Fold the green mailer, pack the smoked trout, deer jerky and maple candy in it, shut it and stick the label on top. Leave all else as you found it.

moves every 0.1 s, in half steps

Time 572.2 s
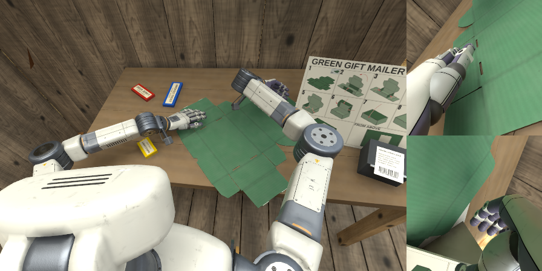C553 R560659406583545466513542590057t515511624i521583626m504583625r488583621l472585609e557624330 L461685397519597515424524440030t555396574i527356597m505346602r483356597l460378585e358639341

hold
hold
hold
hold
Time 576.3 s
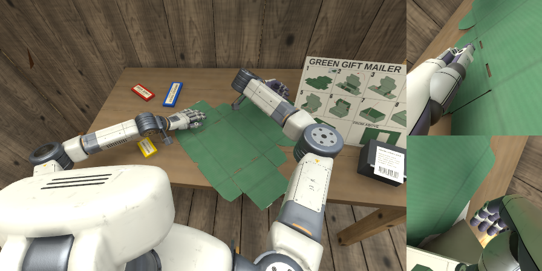C553 R560659406583545466513542590057t515511624i521583626m504583625r488583621l472585609e557624330 L461685397519597516424524440027t555396574i527358598m505350605r483357599l460378585e358640341

Lm500496496
Lr500499499
Ll500500501
hold
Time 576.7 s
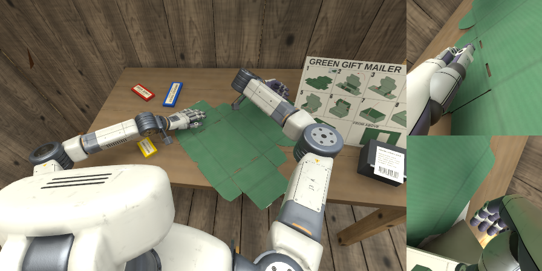C553 R560659406583545466513542590057t515511624i521583626m504583625r488583621l472585609e557624330 L461685397519597515424524440029t555396574i526357597m505347602r483355597l460377585e358640341

hold
hold
hold
Ll500500499
hold
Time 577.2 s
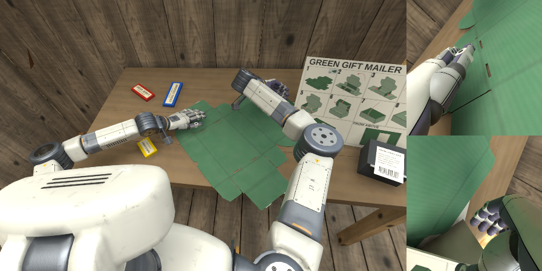C553 R560659406583545466513542590057t515511624i521583626m504583625r488583621l472585609e557624330 L461685397519597515424524440029t555396574i526357597m505347602r483355597l460378585e358640341

hold
hold
hold
hold
Ll500500501
